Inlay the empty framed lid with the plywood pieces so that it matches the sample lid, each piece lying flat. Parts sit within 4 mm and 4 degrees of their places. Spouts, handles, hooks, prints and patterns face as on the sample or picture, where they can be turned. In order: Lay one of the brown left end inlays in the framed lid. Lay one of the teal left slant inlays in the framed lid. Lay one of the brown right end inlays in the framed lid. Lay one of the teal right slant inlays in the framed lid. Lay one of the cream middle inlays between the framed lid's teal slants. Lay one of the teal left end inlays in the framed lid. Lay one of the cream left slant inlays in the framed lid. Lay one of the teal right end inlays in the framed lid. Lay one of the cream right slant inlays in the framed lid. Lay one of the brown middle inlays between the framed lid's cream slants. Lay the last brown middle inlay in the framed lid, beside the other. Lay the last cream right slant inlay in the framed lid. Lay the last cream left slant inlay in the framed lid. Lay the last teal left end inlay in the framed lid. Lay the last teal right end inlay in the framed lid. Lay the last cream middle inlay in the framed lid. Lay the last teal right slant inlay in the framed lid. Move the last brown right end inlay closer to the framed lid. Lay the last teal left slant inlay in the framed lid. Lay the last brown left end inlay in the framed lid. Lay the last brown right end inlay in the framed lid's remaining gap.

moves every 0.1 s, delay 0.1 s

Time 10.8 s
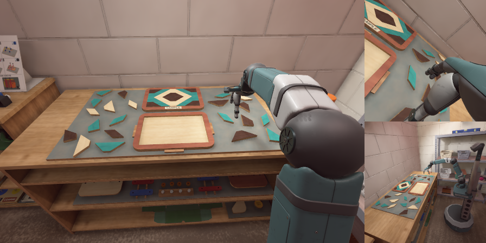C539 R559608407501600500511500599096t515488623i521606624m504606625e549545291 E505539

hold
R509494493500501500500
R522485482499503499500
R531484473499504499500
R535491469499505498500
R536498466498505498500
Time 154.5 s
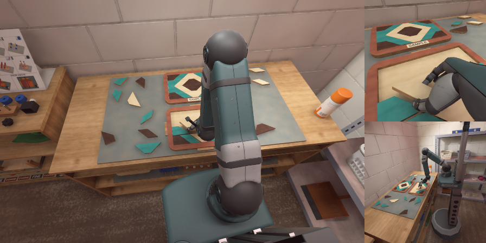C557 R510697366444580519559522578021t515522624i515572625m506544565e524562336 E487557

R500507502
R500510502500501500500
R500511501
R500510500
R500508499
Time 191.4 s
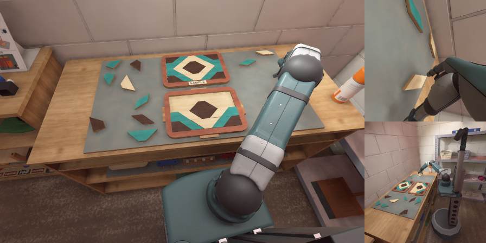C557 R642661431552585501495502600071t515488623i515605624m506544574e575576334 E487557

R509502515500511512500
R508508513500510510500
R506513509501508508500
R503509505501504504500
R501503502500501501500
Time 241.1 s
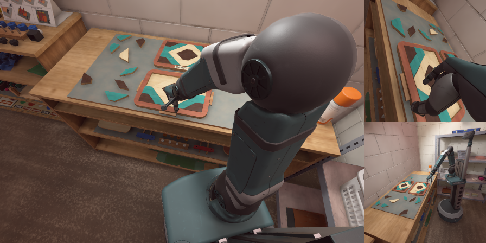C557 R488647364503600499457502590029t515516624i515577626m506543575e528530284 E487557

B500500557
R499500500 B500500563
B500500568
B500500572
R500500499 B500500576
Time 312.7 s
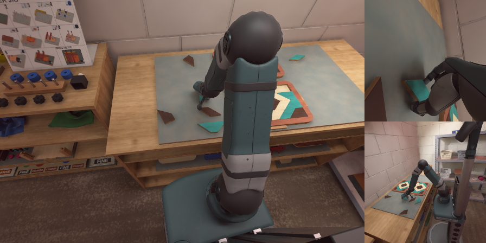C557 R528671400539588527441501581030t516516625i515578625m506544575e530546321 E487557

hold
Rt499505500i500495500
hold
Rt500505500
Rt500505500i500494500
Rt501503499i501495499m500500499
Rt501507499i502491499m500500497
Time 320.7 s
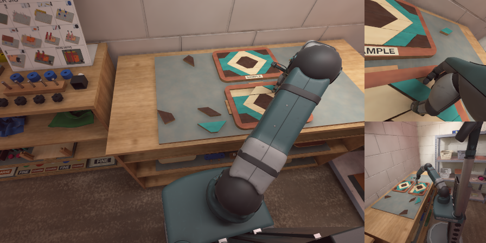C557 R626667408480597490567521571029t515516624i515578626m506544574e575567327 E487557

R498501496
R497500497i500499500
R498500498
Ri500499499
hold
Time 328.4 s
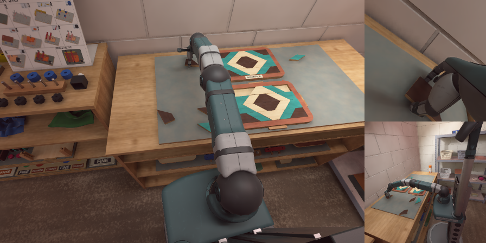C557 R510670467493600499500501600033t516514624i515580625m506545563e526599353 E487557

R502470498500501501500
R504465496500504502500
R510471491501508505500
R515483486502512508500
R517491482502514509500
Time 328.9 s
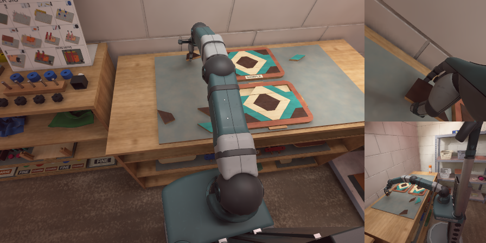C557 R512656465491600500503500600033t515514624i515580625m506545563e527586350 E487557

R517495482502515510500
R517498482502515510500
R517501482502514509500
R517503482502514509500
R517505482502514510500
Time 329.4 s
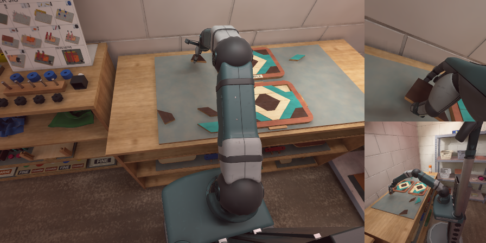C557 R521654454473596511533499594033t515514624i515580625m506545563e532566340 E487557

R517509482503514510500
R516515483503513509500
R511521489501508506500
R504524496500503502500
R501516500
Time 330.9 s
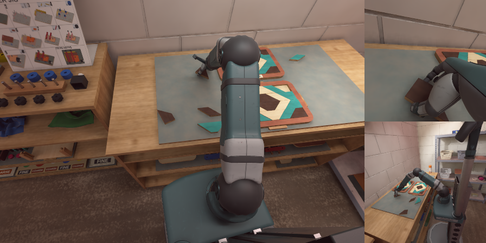C557 R528670447462590521552502586033t515514624i515580625m506545563e535568342 E487557

R500500500
Rt500507500i500493500
Rt500502500i500498500
Rt500499500i500501500
Rt500497500i500503500
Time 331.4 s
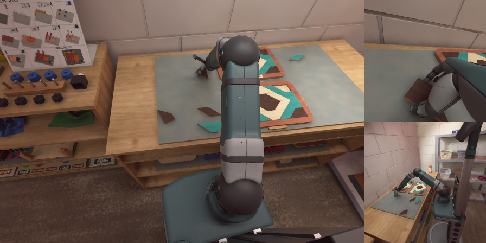C557 R528670447462590521552502586034t515513624i515580625m506545563e535568342 E487557

Rt500495500i500505500
Rt500495500i500506500m500499505
Rt500497500i500506500m500498507
Rm500498508
Ri500501500m500500506
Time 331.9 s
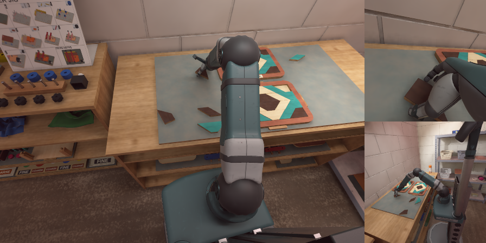C557 R528670447462590521552502586042t515508624i515586625m506543568e535568341 E487557

Ri500499500m500501504
Rm500501503
hold
hold
R500488500
R500476498
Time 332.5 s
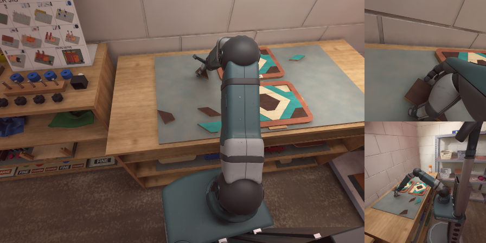C557 R528670447462590521552502586043t515507624i516586625m506544574e535568342 E487557

R500467489499498498500
R500464478499495495500
R500469465498492493500
R501476455497490491500
R500482450497489490500
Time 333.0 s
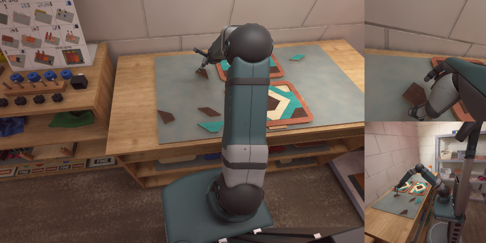C557 R528655438466593518546500589042t515507624i516586625m506544574e535555331 E487557

R500485448497488490500
R500488447496488490500
R500489447496488490500
R499491446497487490500
R499493446497487490500
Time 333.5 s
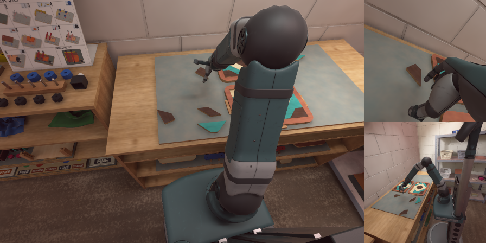C557 R529647410482598507525497597042t515507624i516586625m506544574e534539310 E487557

R500495446496487490500
R500498447496487491500
R500504451496488491500
R500509458497490493500
R500508475498494496500
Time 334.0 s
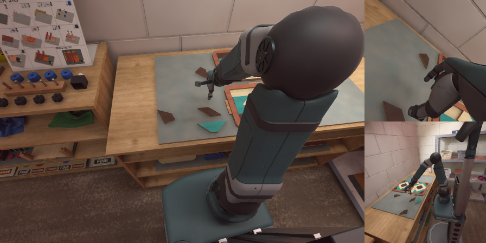C557 R530645381499600500502500600042t515507624i516586625m506544574e534531289 E487557

R499503491
hold
hold
B500500499
B497500490
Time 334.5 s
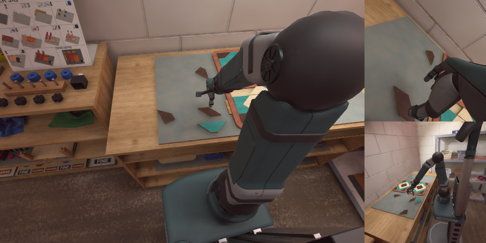C557 R530647374502600499496501600042t515507624i516586625m506544574e534530286 E487557

B491500474
R502500500 B485501456
B480501443
B478501438
B479501439
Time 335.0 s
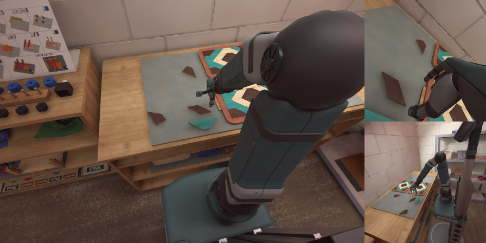C557 R530647374502600499497502600042t515507624i516586625m506544574e535530285 E487557

B481501445
B485501458
B491500475
R500500500 B497500491
R499501501 B500500496
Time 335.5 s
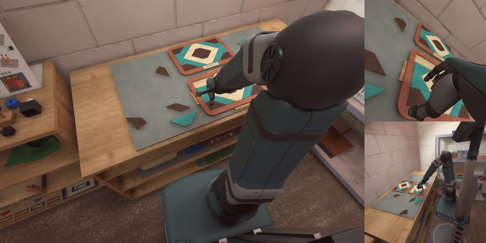C557 R530647374502600499497501600042t515507624i516586625m506544574e534530286 E487557

B501500492
B500500486
B500500481
B500500475
R501499500 B500500470
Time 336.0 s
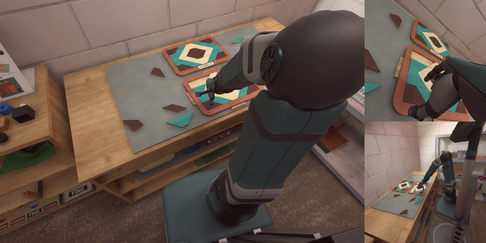C557 R530647374502600499497501600042t515507624i516586625m506544574e534530286 E487557

B500500465
B500500461
B500500456
B500500452
B500500448
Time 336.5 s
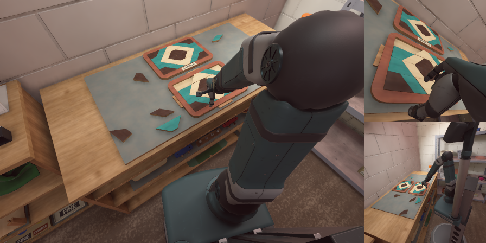C557 R530647374502600499497501600042t515507624i516586625m506544574e534530286 E487557

B500500444
B500500439
R501500500 B500500436
B500500433
B500500429
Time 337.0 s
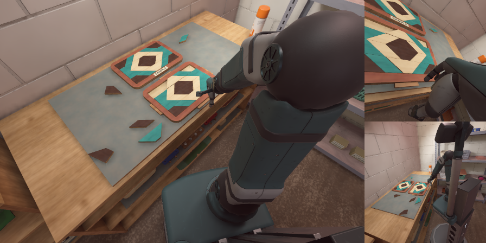C557 R530647374502600499497501600042t515507624i516586625m506544574e535530286 E487557

B500500426
B500500424
B500500422
B500500420
B500500418
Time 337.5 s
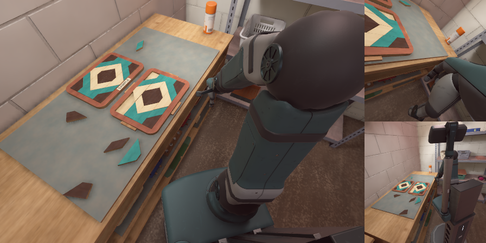C557 R530647374502600499497501600042t515507624i516586625m506544574e534530286 E487557

B500500416
B500500415
R501500500 B500500414
B500500414
B500500414
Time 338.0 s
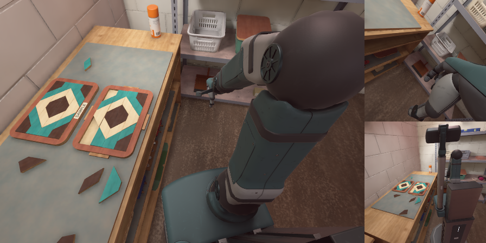C557 R530647374502600499497501600042t515507624i516586625m506544574e535530286 E487557

B500500414
B500500414
B500500415
B500500417
B500500418
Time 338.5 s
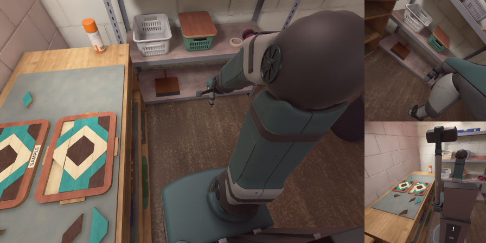C557 R530647374502600499497501600042t515507624i516586625m506544574e534530286 E487557

B500500419
B500500421
B500500424
B500500427
B500500430
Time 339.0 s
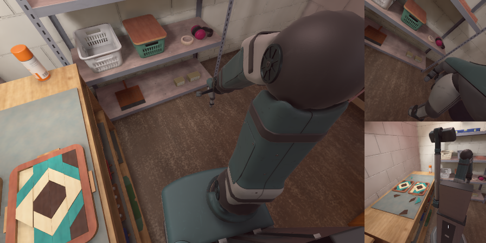C557 R530647374502600499497501600042t515507624i516586625m506544574e534530286 E487557

R500500500 B500500432
B500500436
B500500440
B500500444
B500500448
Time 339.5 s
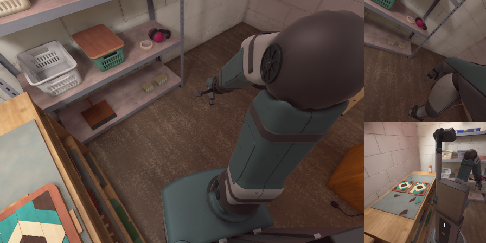C557 R530647374502600499497501600042t515507624i516586625m506544574e535530286 E487557

B500500452
R500500500 B500500456
B500500461
B500500466
B500500471
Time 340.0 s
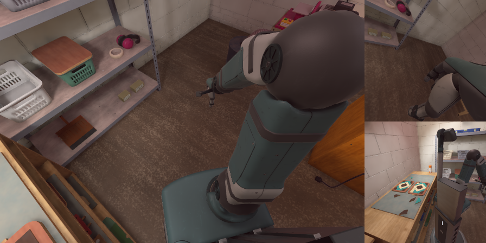C557 R530647374502600499497501600042t515507624i516586625m506544574e534530286 E487557

R500500500 B500500476
B500500481
B500500486
R499500500 B500500491
hold
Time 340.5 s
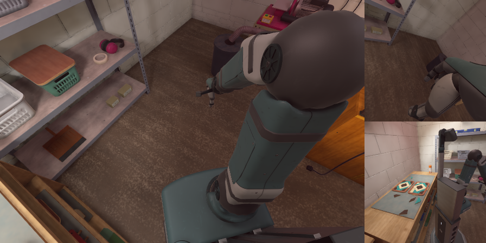C557 R530647374502600499497501600042t515507624i516586625m506544574e534530286 E487557

B501500502
B503500508
R501500500 B505500514
B508500521
R500500500 B510500527
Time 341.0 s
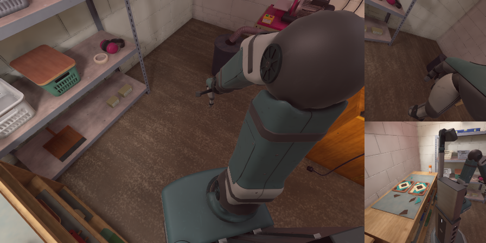C557 R530647374502600499497501600042t515507624i516586625m506544574e534530286 E487557

R499500500 B512500532
B514501537
B517501543
B519501548
B521501552
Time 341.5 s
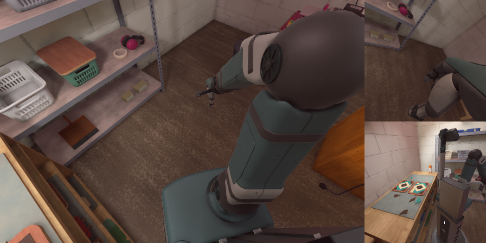C557 R530647374502600499497501600042t515507624i516586625m506544574e534530286 E487557

R499500500500499500500 B522501557
B524501562
B525502566
B527502570
R500500500500500500500 B528502571
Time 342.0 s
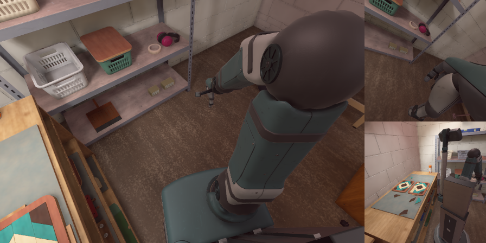C557 R529647374502600499496501600042t515507624i516586625m506544574e534530286 E487557

B529502573
B530502578
B531503581
B532503582
B533503582
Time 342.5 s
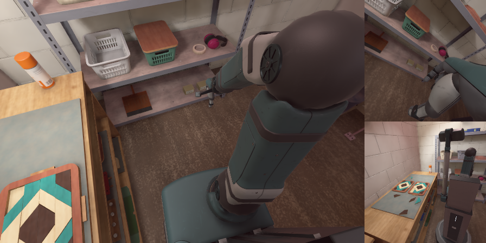C557 R529647374502600499496501600042t515507624i516586625m506544574e534530286 E487557

B533503582
B533503584
B532503583
B532503583
B532503582
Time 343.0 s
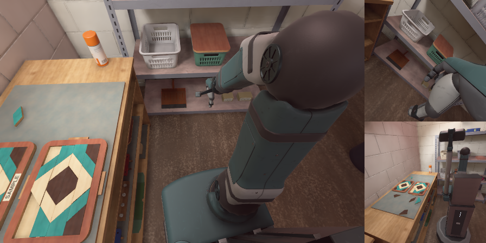C557 R530647374502600499496501600042t515507624i516586625m506544574e532530287 E487557

B532503581
B531503580
B530503577
B529503574
B528503571
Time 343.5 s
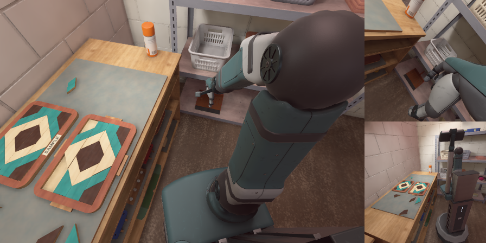C557 R530647374502600499496501600042t515507624i516586625m506544574e534530286 E487557

B527502568
B526502564
B524502561
B522502557
B520502552
